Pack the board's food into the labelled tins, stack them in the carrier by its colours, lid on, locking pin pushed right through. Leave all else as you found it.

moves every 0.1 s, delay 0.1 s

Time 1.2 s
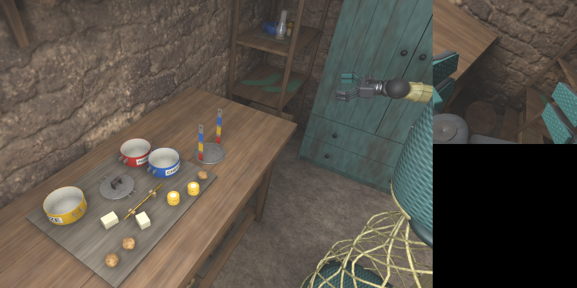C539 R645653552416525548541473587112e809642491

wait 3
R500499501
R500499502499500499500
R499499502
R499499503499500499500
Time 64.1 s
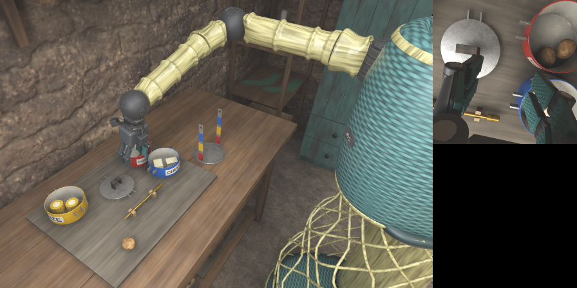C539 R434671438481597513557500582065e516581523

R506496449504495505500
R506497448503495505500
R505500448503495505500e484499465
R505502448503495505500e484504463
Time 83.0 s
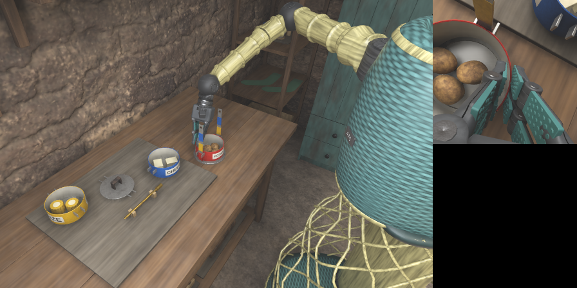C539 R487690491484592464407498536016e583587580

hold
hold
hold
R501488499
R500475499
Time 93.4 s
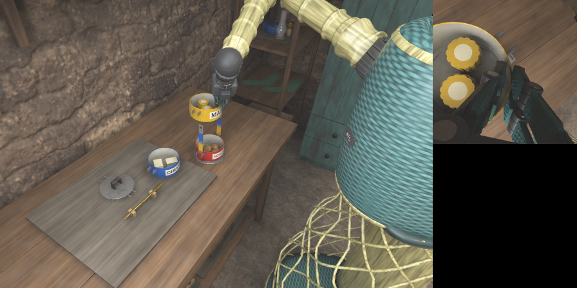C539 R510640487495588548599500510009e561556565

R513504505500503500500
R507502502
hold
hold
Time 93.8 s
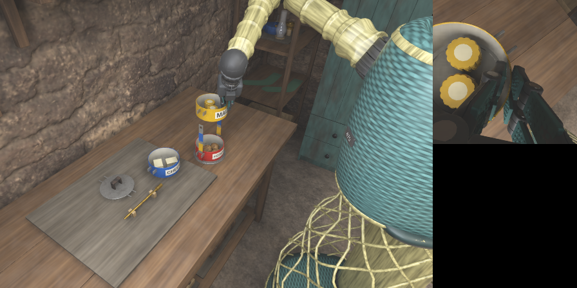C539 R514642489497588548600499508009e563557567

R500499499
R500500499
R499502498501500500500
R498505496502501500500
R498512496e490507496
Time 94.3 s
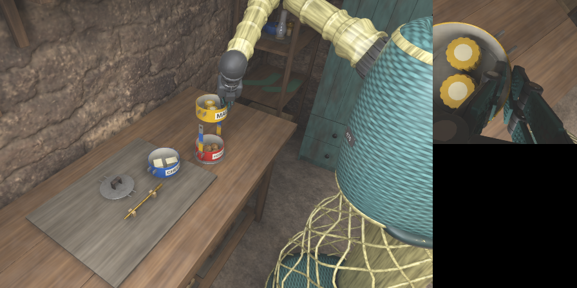C539 R514643488498587549600499507009e561557565

R499518498
R500519500
R501515500
R501507499
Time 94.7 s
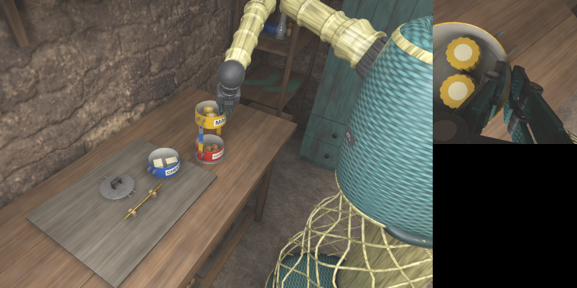C539 R513651488498587549600499507009e558561565

R500501498
hold
hold
R500500500
R500502500499499501500
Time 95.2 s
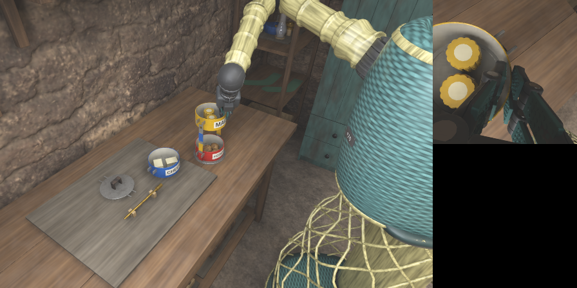C539 R513651488498587549600499507009e558561565

R500505499
R500507499
R500505499
hold
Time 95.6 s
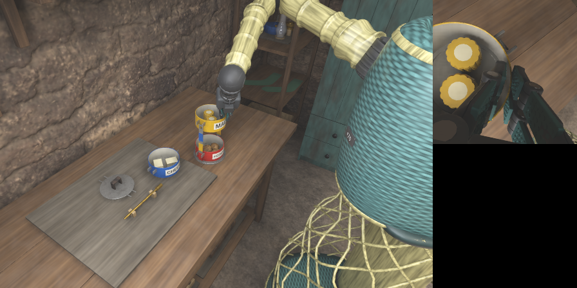C539 R513654488497587548600499508009e558562565

hold
hold
R500508499
R500519499
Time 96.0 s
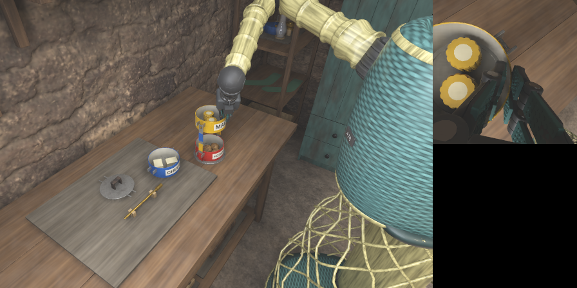C539 R513654488497587548600499508009e557563565

R500528500
R500533500
R501533499500500501500e492518498
R500529498
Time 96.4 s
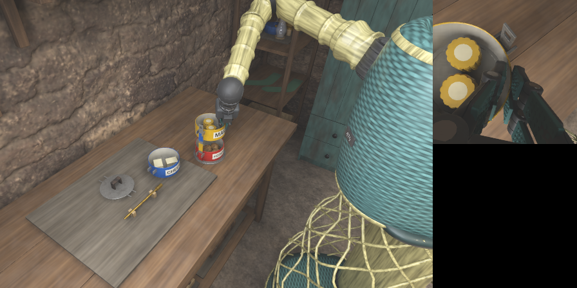C539 R513668488497587549600499508009e553569563

R500521499
R500514500
R501510499
R501508499
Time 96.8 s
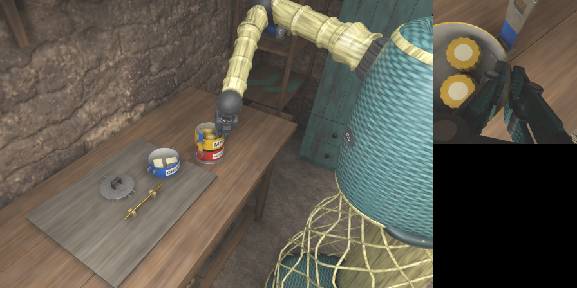C539 R513677488497587549600500508009e551573562

hold
hold
hold
R500500500500500500515
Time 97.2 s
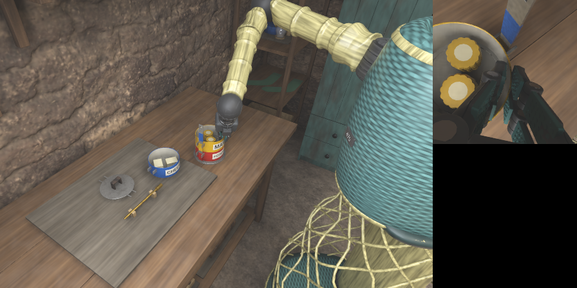C539 R513678488496587548600500508009e550573561

hold
hold
hold
hold
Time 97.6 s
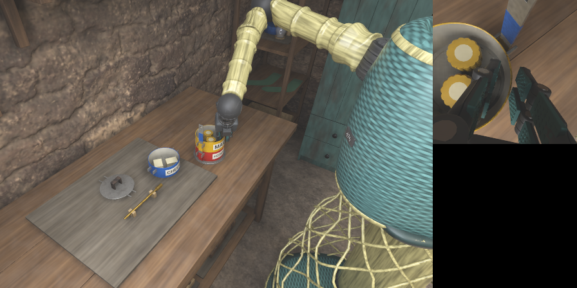C539 R513678488496587548600500508025e550573561

hold
R500487499
R500473499
R500462499500498500500
R501459499500495500500
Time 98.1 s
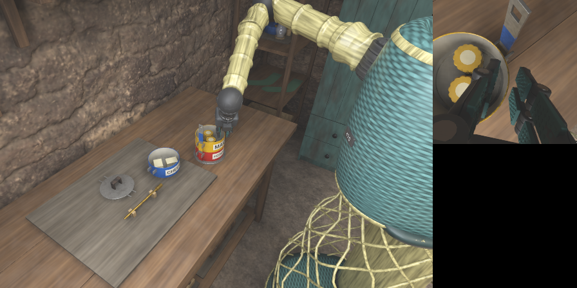C539 R513669488496587548600500509025e553568563

R500461500500490500500e517484508
R499466499500484500540e518487509
R497471498500482500500
R494473496501482500500
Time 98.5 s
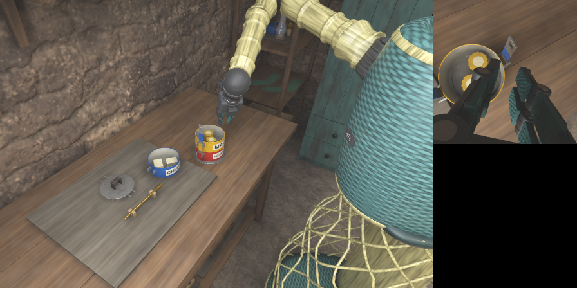C539 R513653487486588546596500529038e561562567

R487476490501481500500
R480480484500481500500
R473486480500482500500
R470492478500483500500
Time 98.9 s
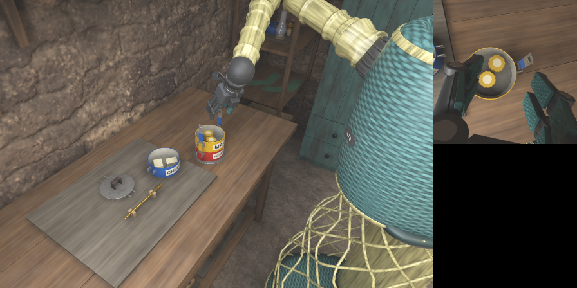C539 R505645481474588541584500554065e560556565

R473496480500483500500
R478497484500482501500
R480498484500482501500e496501499
R479499484499482501500
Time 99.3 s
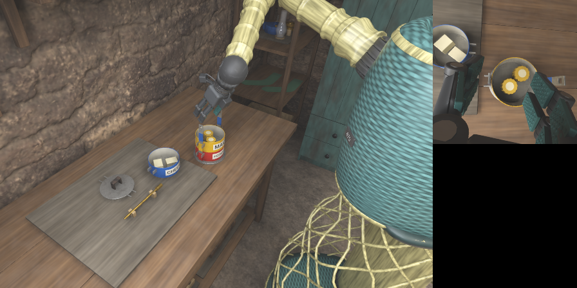C539 R494643473464587533567499574065e555554561

R476500482499481500500
R475500481500481500500
R477501481500481501500
R478503482499482501500
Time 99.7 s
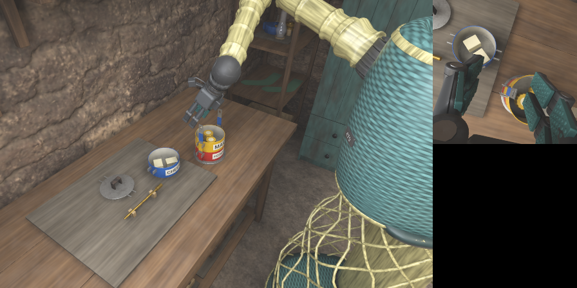C539 R484644465457588522544499590065e552554558

R480505484499482501500
R481507485499481500500
R482509486499481500500
R482511486500482501500
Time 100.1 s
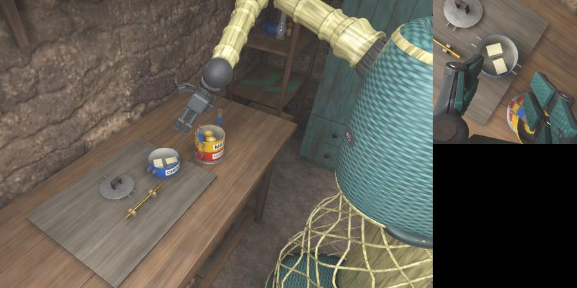C539 R475647459453588508517500598065e550555557

R481516485500481501500
R480522484499481500500
R481528485499482500500
R483529487499482500500e490517496
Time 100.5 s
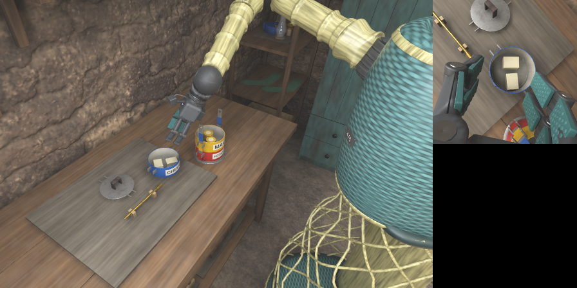C539 R467656452452588495490500599065e545558554

R487530489499482500500
R490529491499484501500
R493523494500488501500
R496516496500492500500
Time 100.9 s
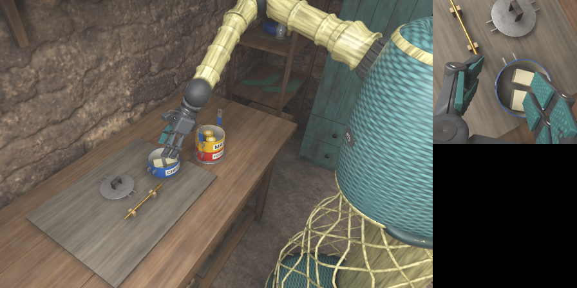C539 R462667448455588484467500594065e541564552

R499508498500496500500
hold
hold
R500500500
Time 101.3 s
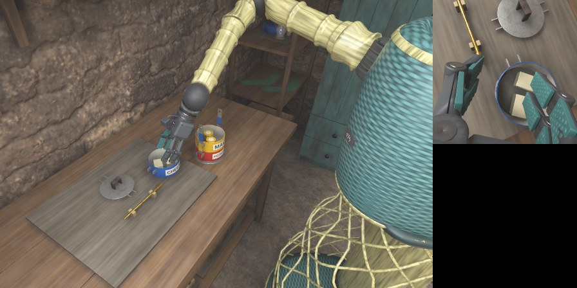C539 R462670448455588482463500593065e540565552

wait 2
R500510500500499500462
R499521500
R499529500
R499530500
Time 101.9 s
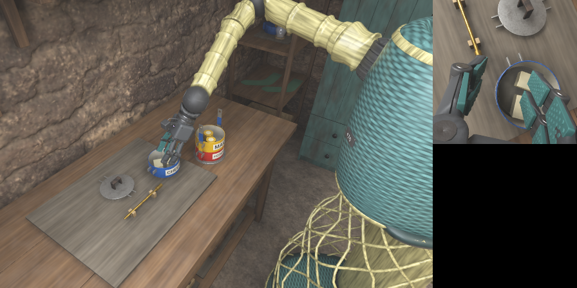C539 R461675448456588482463500593033e538569551

R500527500
R501524499
R501519499
R500513500
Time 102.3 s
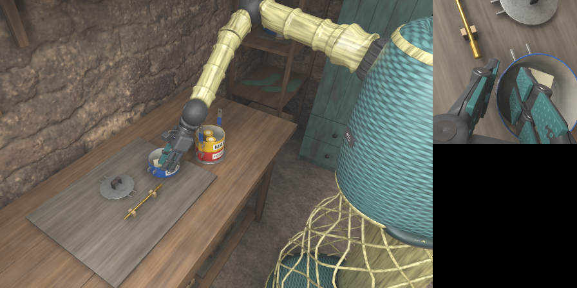C539 R461687448456588482463500593027e536575549

R500507500
hold
hold
R500499500500500500474
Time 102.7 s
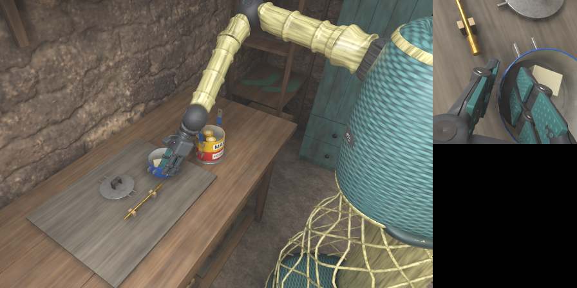C539 R461690448456588482463500593027e536576549

hold
hold
hold
R500499499
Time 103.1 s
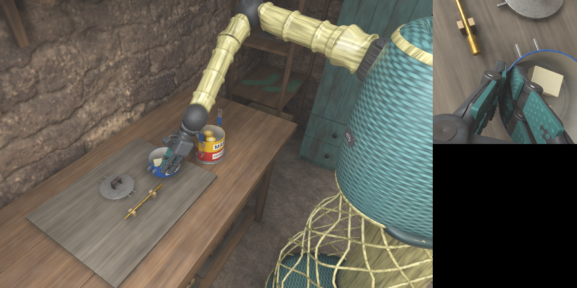C539 R461690448456588482463500593009e536576549

hold
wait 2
R500487500
R500474500e507487506
R500466499
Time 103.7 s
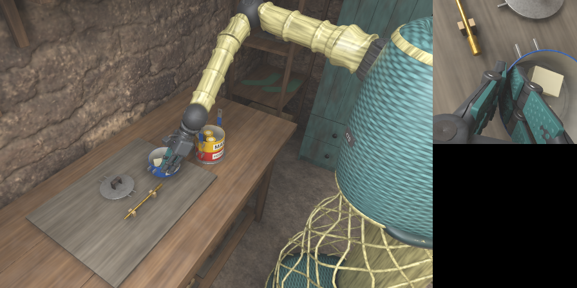C539 R461686448456588482463501593009e537574550

R501463499
R501455499
R500448499
R501444500500499500500
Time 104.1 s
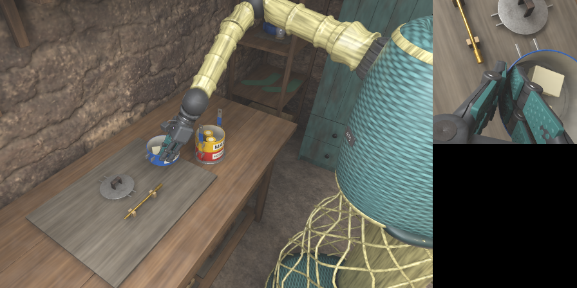C539 R461669448456588482463501593009e541562552

R504443502
R509444505e522476510
R517449509
R530463517
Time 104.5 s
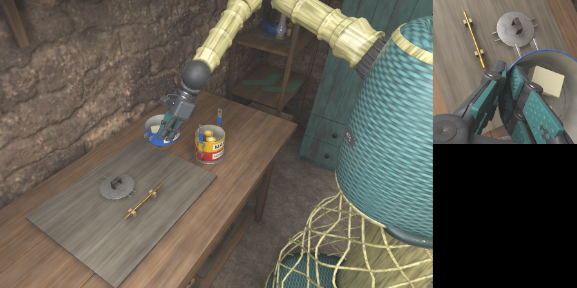C539 R464645449456588481462501593009e551551557

R540477524
R544489527
R544496527
R541501524
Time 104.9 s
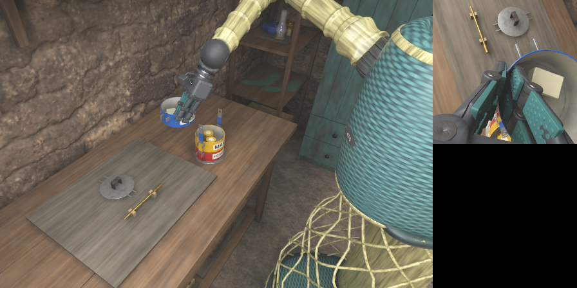C539 R481636460456588481462501593009e571553570

R538503521
R533504518
R529505517
R524507515
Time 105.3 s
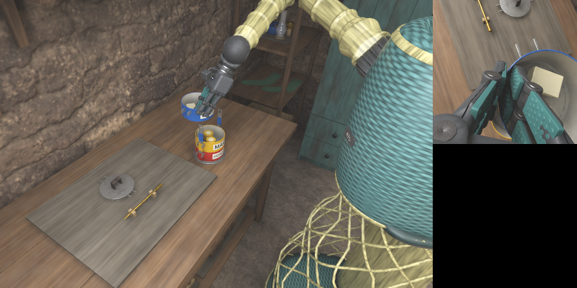C539 R496638469456588481462501592009e588560579

R520507511500500500500
R516507508
R512506506
R506503503
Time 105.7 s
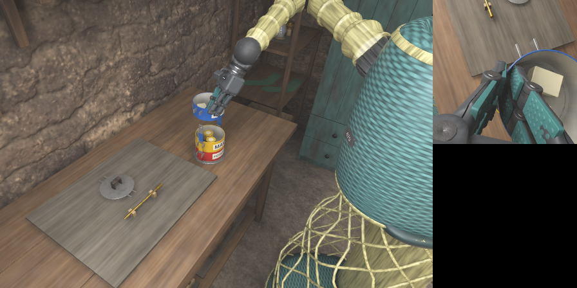C539 R504641474456588480462501592009e597566583

hold
hold
hold
R501502498502499500500
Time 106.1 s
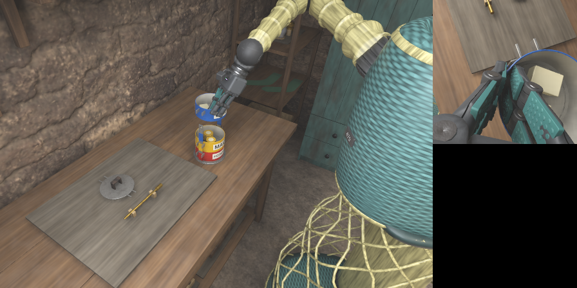C539 R505642475456588481462501592009e598566583

R501507498502498500500
R501514498e495506499
R501519499
R501519500
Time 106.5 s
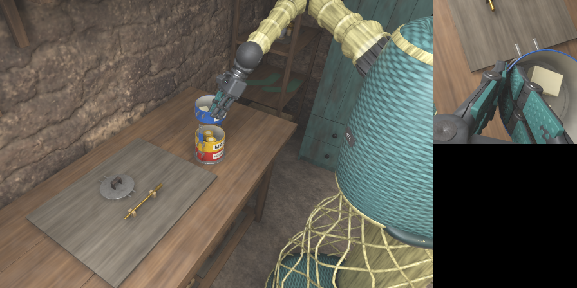C539 R505646474457588481460500592009e595568583

R500515499
R500509499
hold
hold
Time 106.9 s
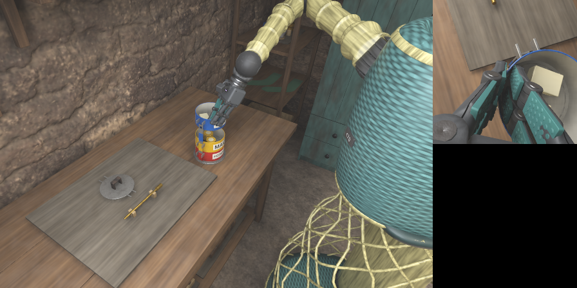C539 R505652474457588481460500592009e594568582

hold
R501500499
R501501499
R501504499
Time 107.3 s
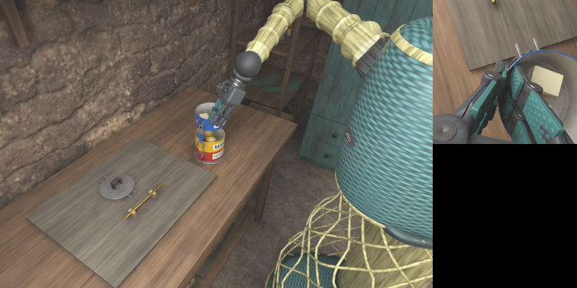C539 R505652474457588481460500592009e594569582

R501507500
R500505500
hold
hold
